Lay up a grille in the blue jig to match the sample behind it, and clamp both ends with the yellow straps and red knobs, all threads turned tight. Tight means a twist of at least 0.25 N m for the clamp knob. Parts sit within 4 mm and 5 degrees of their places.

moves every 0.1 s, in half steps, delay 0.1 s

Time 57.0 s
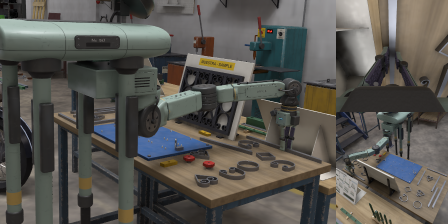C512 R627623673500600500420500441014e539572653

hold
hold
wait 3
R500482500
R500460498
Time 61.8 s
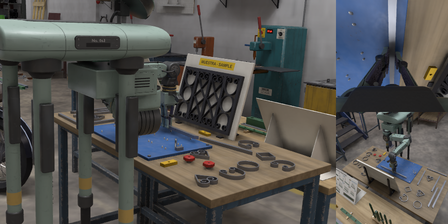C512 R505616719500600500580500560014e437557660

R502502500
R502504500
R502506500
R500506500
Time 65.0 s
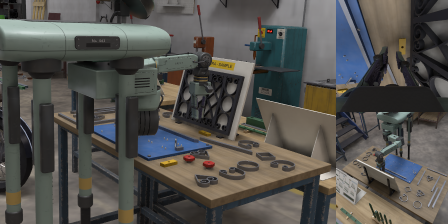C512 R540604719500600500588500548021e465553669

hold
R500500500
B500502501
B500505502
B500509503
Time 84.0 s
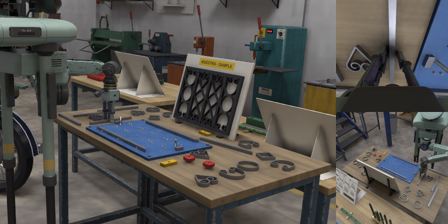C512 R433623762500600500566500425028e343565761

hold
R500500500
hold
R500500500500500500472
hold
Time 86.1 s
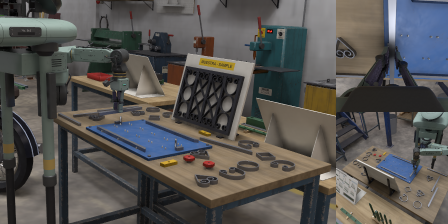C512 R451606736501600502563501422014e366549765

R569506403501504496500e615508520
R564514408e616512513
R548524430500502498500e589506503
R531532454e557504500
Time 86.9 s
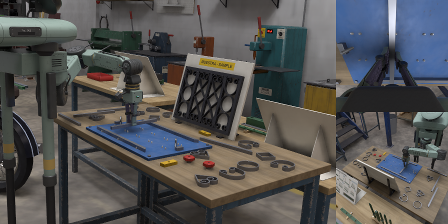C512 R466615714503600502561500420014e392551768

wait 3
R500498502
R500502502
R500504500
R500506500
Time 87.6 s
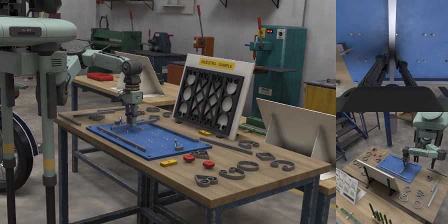C512 R466615714503600502561500421014e393551768

R498508498
R495508497
R495506497
R498506498
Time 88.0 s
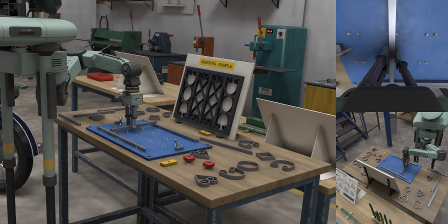C512 R465617714503600503561500421014e392552768

R500508500498500502500
R502508500497500505500
R502506502
R502506502498500502500
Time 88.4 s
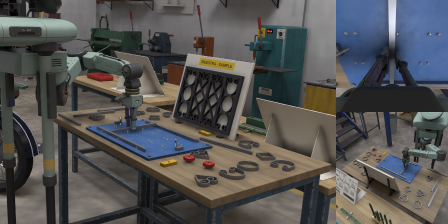C512 R465619714501600501561500420014e394553769

R502504502
hold
hold
R500502500500500500510
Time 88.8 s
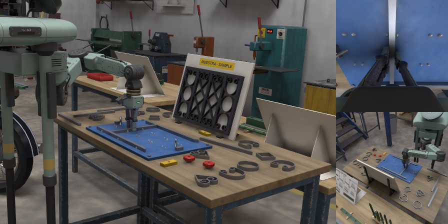C512 R466620714500600500561500420014e394554769

R500502500500500500508
hold
hold
hold
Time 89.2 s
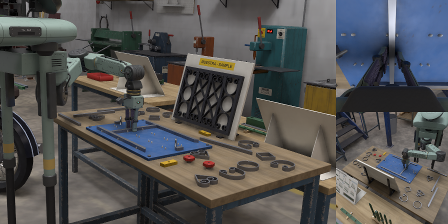C512 R466621714500600500561500420024e394554769

hold
hold
hold
R500482500
R498462502500498500500
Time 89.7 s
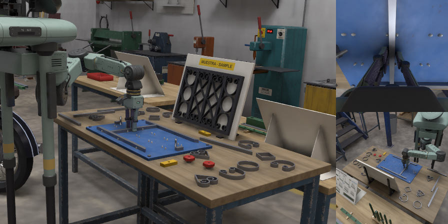C512 R466620714500600500561500420022e394554769

R490448510500488500500e476472493
R477446526500478500500e453470492
R452454552500464500500e415480494
R428470573500454500500e382494494
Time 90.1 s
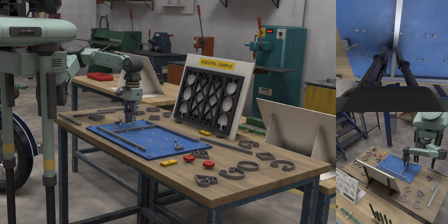C512 R462609718500600500570500428022e383548767

R412488581500446500500e363502483
R399498582500442500500e352506469
R393500579500438502500e355506456
R391500573500436502500e363508444
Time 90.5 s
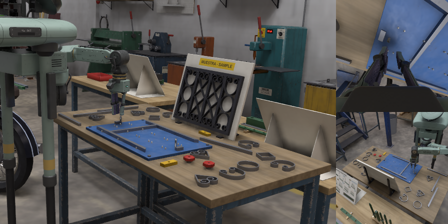C512 R442607736501600500593499463022e352550761

R391502563500436502500e373510434
R386502558500436502500e376512421
R382500551500438502500e386512411
R379500545500440502500e396514402
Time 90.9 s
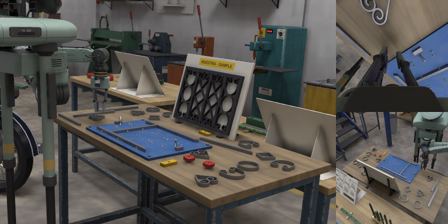C512 R418607749501600500599499510022e324553744

R375504538500442502500e405516394
R378512531500444502500e419518393
R406524519500456502500
R439532512500472502500
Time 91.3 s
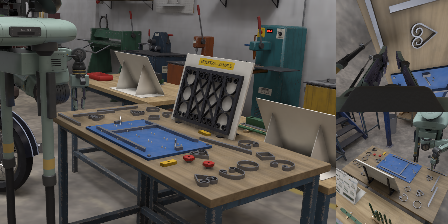C512 R392608757501600500586499550022e307557723

R467530507500482502500
R486522503500490502500
R498512500
R500504500
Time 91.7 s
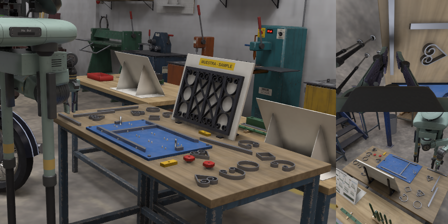C512 R385614758500600500580500560022e304560719

R500500500500500500500
hold
hold
R500510500500500500506
R500520500
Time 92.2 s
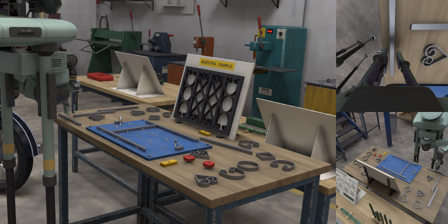C512 R385614758500600500580500561022e304560719

R500526500
R500530500
R500528500
R498524500
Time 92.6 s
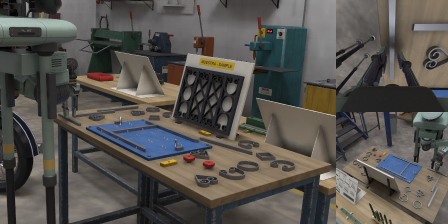C512 R385620758500600500580500561028e304563720

R500514500
R500506500
R500502500
hold
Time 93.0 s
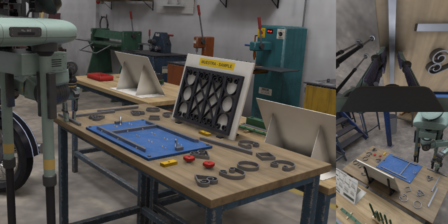C512 R385623758500600500580500561028e304565720

hold
R500500500500500500472
hold
hold
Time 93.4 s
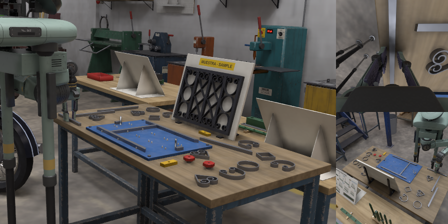C512 R385623758500600500580500561021e304565720

hold
hold
hold
hold
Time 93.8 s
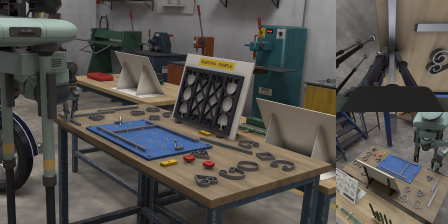C512 R385623758500600500580500561014e304565720

hold
R500482500
R502460500500502500500e503476497
R515438501500510500500e510464508
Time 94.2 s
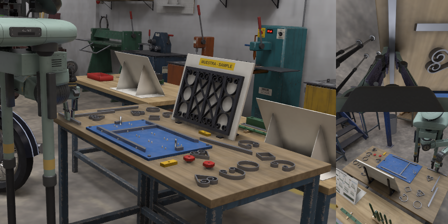C512 R385619758500600500580500560014e304562719

R533426499500522500500
R567438495502530500500
R596460491502534500500
R619480482500540500500e582468603
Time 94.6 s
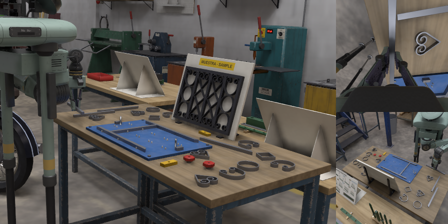C512 R399607757500600501590500543014e313555731

R625492474500544498500e594472600
R624498466502546498500e601482594
R624498458502548498500e609482586
R622498450502550498500e622484577
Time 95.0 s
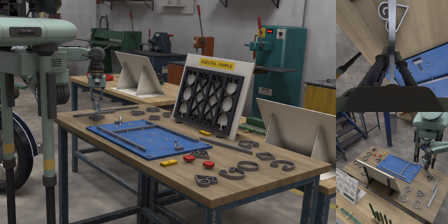C512 R426606750500600501600500509014e336550753

R615498444502550498500e623486563
R610498433502550498500e626488552
R606500423502550498500e636508550
R598500417502550498500e641526542
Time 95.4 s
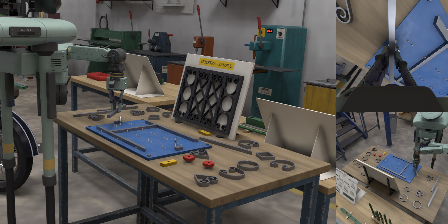C512 R450606735501600501596499471014e365548765

R593498410502548498500
R585498405502546498500
R578498399502546500500
R573504394502544500500e633488479
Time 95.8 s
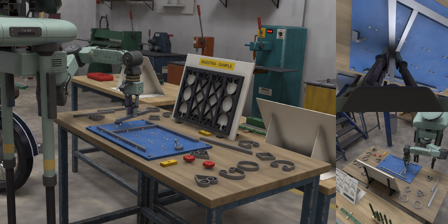C512 R469606714502600502579500439014e396549767

R563512396502538498500e620492469
R546522420500530498500e589502474
R528532449500522498500
R513530477500512498500
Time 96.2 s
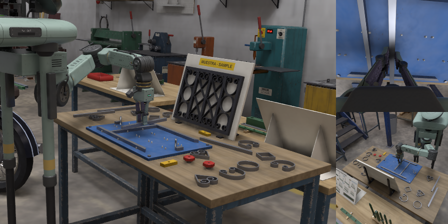C512 R480611696503600502562500422014e417549761

R503524493
R498510500500502500500
hold
R500498500
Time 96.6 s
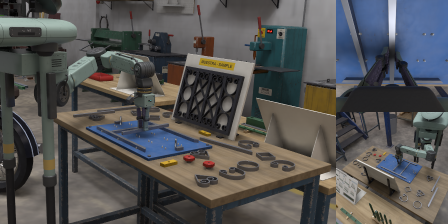C512 R480614695503600503560500420014e418551761

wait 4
R500500500
R500502502
R500504500500500498500
R500506500
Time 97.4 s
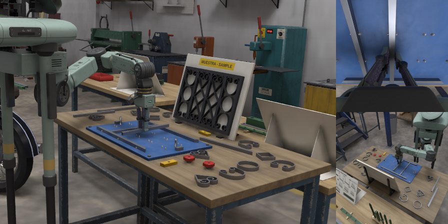C512 R480615695503600502560500420014e418551762

R498508498
R495508497
R495506497
R498506498
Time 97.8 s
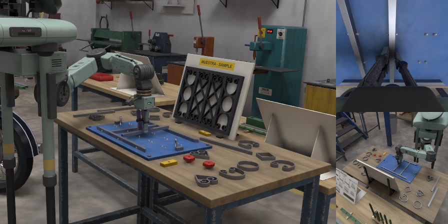C512 R479617695504600502560500420014e418552762

R500508500498500502500
R502508502497500505500
R502506502497500505500
R500506502
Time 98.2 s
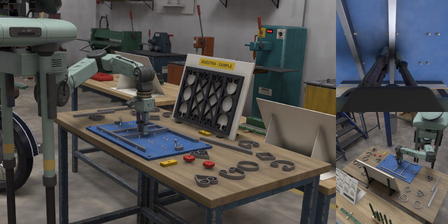C512 R480619695501600501560500420014e419554762

R500504502498500500500
hold
hold
R500502500500500502510
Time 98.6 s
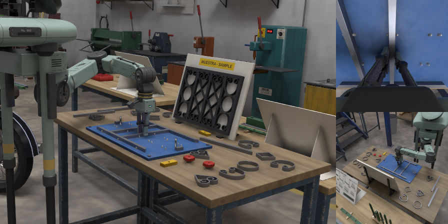C512 R480620695501600500560499420014e419555763

R500502500500500502508
R500500500500500500500
R500500500
hold
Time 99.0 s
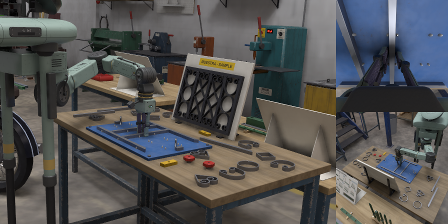C512 R480620695500600500560500420022e419555762

hold
R500482500
R500464502500502500500
R497450513500512500500e484478500
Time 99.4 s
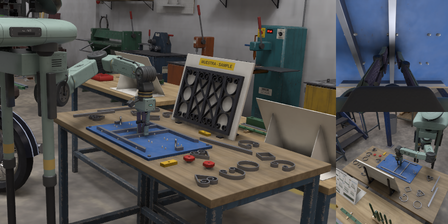C512 R480617696500600500560500420022e419554762

R490448529500526500500
R481458562500542500500
R473470592500554500500
R467486612500564500500e413536532
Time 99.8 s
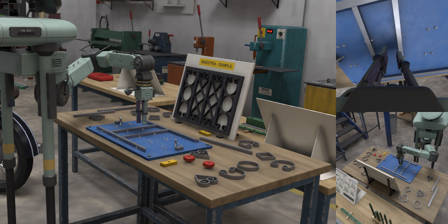C512 R476607708501600500534499406022e407555767

R464496616500570502500
R465500618500574502500e414534519
R465502620502578500500e412514509
R465502618502578500500e418502502
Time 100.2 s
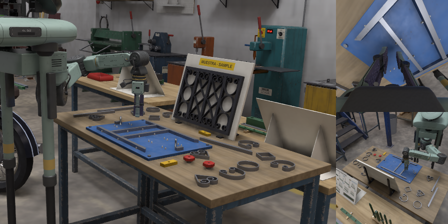C512 R469607734501600499480499402022e387562771

R463500619502580502500e428498498
R463500621502584502500e433494494
R464500616502582500500e443492492
R465500620502584500500e452506494
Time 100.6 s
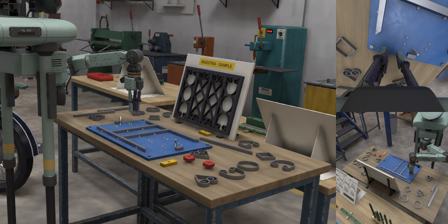C512 R461607759500600499428500431022e373561770

R465502620500586500500e462502494
R466502616500582500500e470492492
R465500618502582500500e481500496
R466500616504580499500e490514500
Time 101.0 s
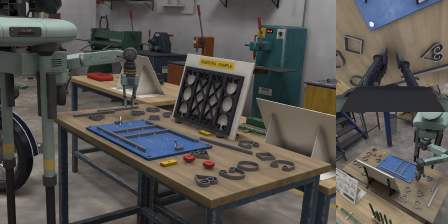C512 R454607785500600499401500486022e366562769

R465500620502580500500e498516502
R465500618502578500500e509512504
R467502618502576500500e520510506
R466506616502570500500e526508507
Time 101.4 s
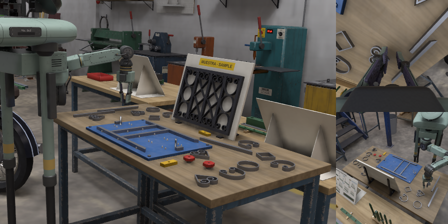C512 R446607811500600499410501543022e368565770

R467512612502566500500e532508507
R474524586504550499500e526512507
R488524546504528501500
R497512515
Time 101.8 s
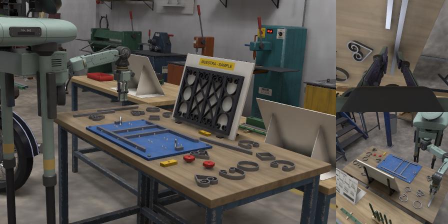C512 R440611829500600499431501572022e373567771

hold
R502500500502500500500
hold
hold
hold
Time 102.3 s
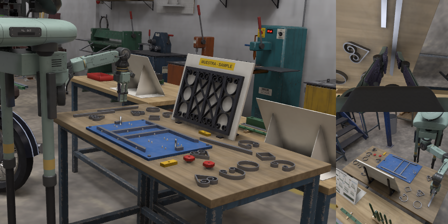C512 R440611830500600500432500573022e373567771

R502500498
R503500495 B501501500
R505500493 B502503500
R504500491 B502505500
R504502489 B503506500
